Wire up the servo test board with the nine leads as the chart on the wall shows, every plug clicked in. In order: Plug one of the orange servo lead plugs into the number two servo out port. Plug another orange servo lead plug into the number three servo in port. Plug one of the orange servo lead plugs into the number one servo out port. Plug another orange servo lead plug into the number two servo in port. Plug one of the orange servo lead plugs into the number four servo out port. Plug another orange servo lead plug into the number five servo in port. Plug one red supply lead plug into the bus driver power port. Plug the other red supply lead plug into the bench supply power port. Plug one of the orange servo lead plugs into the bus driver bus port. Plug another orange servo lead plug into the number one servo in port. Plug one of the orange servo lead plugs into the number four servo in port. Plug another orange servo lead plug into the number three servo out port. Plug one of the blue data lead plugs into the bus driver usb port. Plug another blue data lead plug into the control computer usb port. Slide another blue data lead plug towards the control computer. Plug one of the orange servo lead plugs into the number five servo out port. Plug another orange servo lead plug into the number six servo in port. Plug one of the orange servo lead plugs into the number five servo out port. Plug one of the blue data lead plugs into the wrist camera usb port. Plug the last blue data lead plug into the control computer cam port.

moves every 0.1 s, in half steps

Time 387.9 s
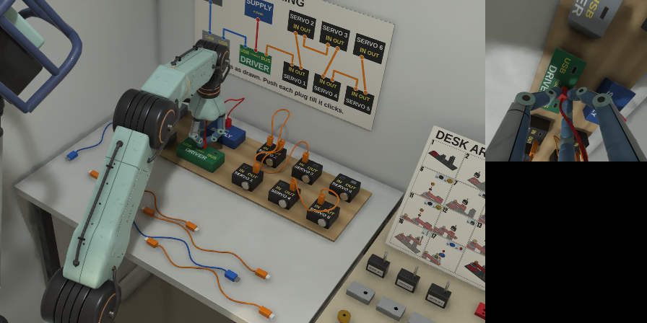C540 R489772596497600502563500578007t500484647i509505645m495505645e460698515

R500514500t501521488i485487488m509483490
R500518500t501524486i483486486m511482488
R500516500t501525485i481484484m514481486
R500516500498500499500t501525485i480484483m515480485
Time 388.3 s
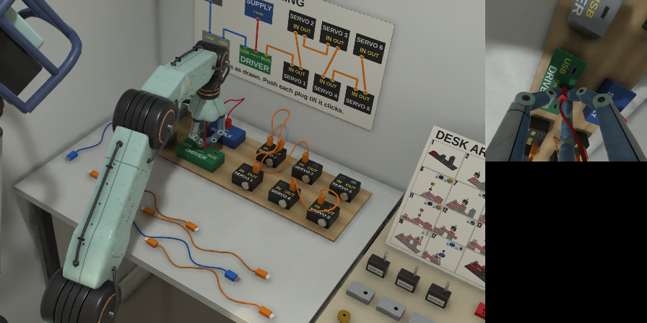C540 R489772596497600502563500578006t500484646i508506644m495505645e460699515

Rt501525485
Rt501525485m514480485
hold
R497516501
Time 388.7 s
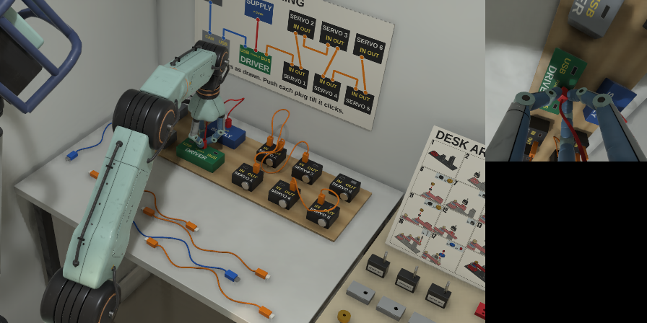C540 R489773596498600502563500578006t500484646i508506644m495505644e460699515

Rt501525485i481483484m513479486
hold
R499516502
hold
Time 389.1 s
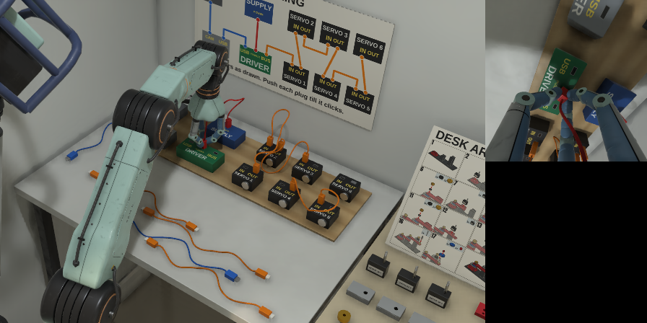C540 R489773596498600502563500578006t500484646i508505644m495505644e460699515

Rt501525485i482483485m512479487
Rt501520489i486488489m512486490
R500512500t500507497i495495497m503494497
R502508501t500499500i501500500m499500500
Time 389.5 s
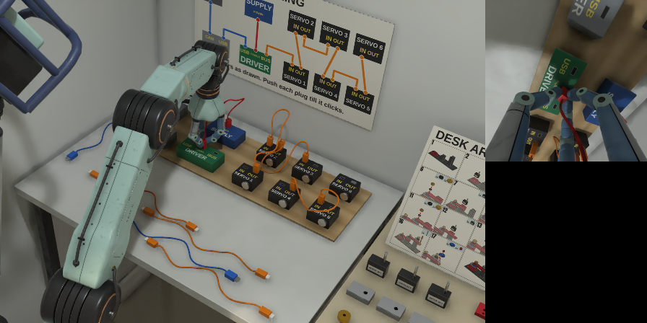C540 R489773596498600502563500578007t500483646i509506645m495505645e460699515

R502506501t500497500i502501500m497501500
Rt500496500i504502500m495502500
R501504498t500494500i508504501m488506501
R500500500t500494500i508504502m488505502
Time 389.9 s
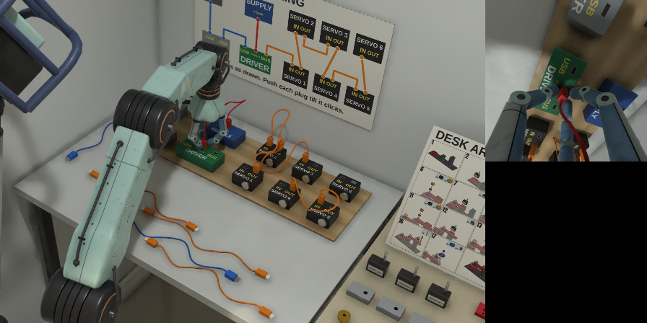C540 R489773596497600502563500578021t500477646i514509645m487509645e460699515

R500498500t500499500m492503502
R500496500t500502500m496501501
R500490500
R500484500i501500500
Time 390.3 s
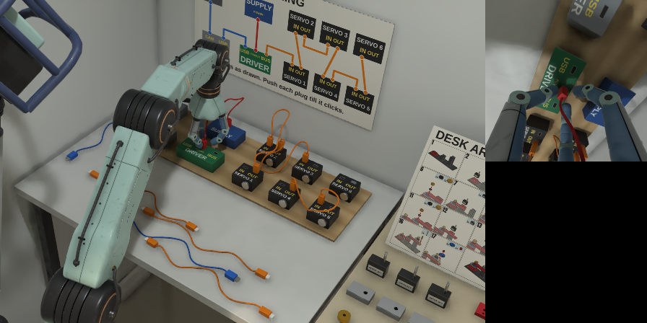C540 R489772596497600502563500578027t500478646i518511646m481511646e460699515

R500474500
R500464500
R500456500
R500456500
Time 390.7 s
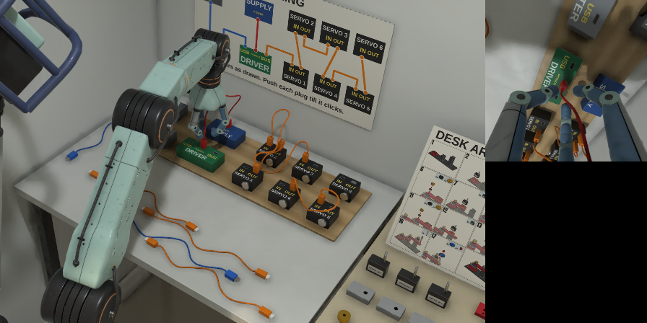C540 R489763596497600502563500578028t500478646i518511646m481511646e460698514

R500470500
hold
hold
hold
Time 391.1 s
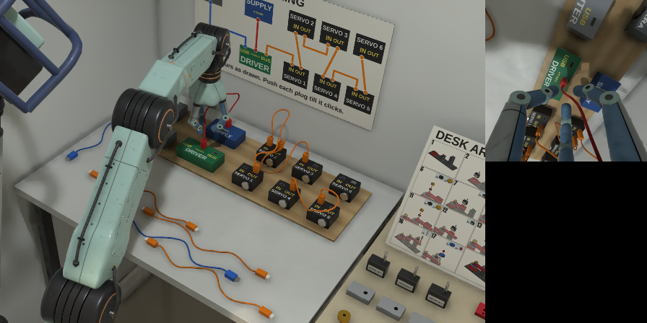C540 R489761596497600502563500578028t500478646i518511646m481511646e460698514

hold
hold
R499502502
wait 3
R499478495495490504500t500502499i497499499m502498499
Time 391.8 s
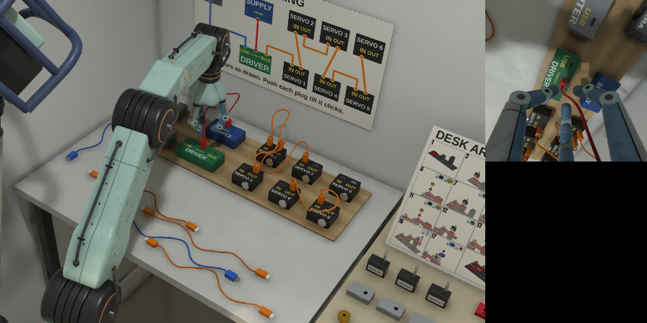C540 R489761596497600502563500578028t500478646i518511646m481511646e460698514

R497458486491480506500t500507497i491495496m509495496
R494456475488474509500t500503499i497498499m504498499
R491464464485470509500t500507497i492495496m509495496
R491476457482468510500t500497502i505503502m496502502
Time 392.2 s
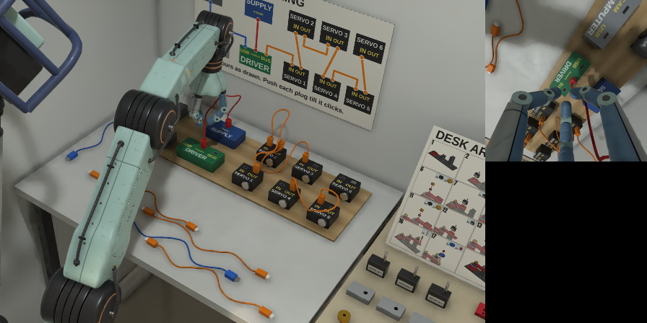C540 R487753591492599492547510588015t500483644i513507644m487508644e461700516

R489484453480466509500
R487492452480466506500i506504503
R486496449481466505500m497502502
R485500448481468505500
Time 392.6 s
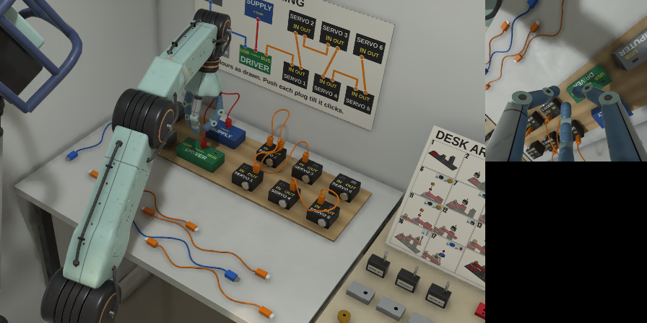C540 R484750580491597477523525594024t500480646i517510646m483510646e459698514

R486504449479468504500
R486508449480466502500
R488510451481468500500
R486512449479468499500
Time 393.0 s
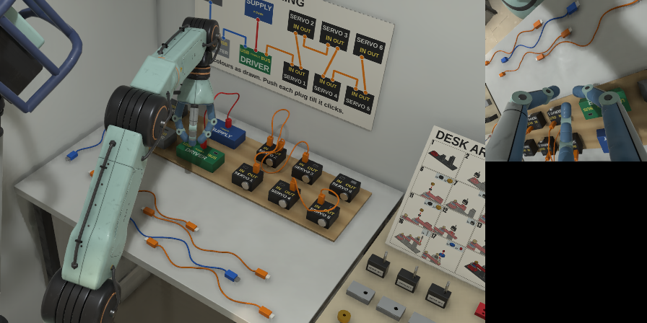C540 R482752568497592462499538592025t500480646i517510646m482510647e456694510

R487514452479468499500
R487518452480466497500
R487520452482468496500
R487522452480468495500
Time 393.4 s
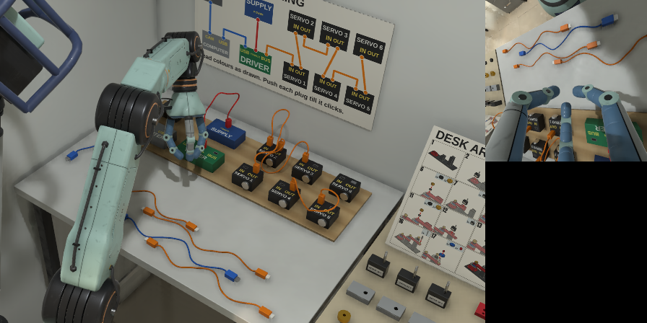C540 R479755557510586449478552583025t500480646i517510646m482510647e453690506

R488524455481466493500
R489528456481466493500
R488530455482468491500
R491534457485468491500
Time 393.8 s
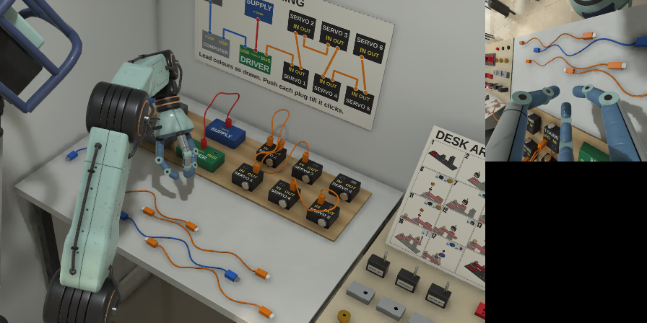C540 R477761547528577442463564567025t500480646i517510646m482510647e449686502

R492536460485468491500
R492540463484466488500
R492542467487468487500
R494546471487468487500
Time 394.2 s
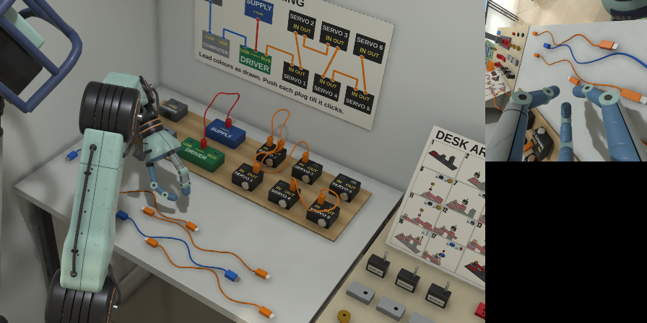C540 R476770539549567444454574549025t500480646i517510646m482510647e446684500

R498546476487470487500
R500542484493480493500
R504532490497492498500
R503518495
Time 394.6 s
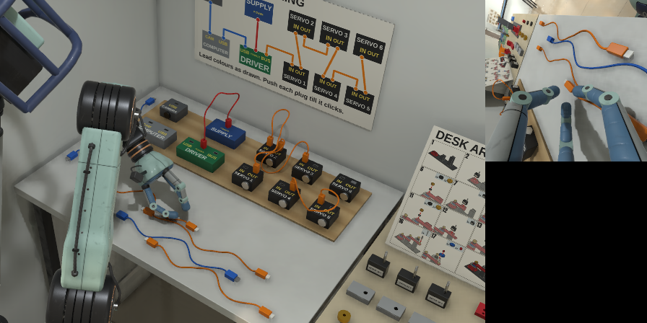C540 R477778535561560448453580536025t500480646i517510646m482510647e445686502

R501506498500500500500
hold
hold
R516510489
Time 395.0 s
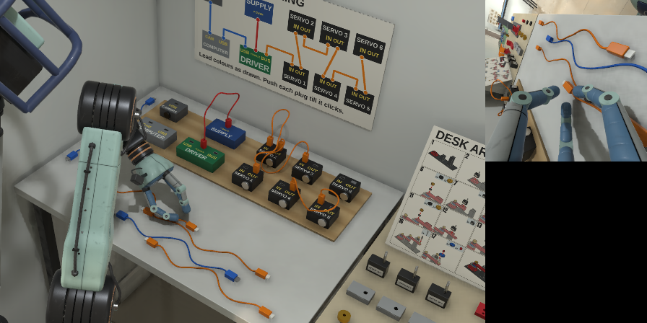C540 R477779535561560448453580536025t500480646i517510646m482510647e445686503

R532520478500498500500
R528522482
R511520490
R501516498
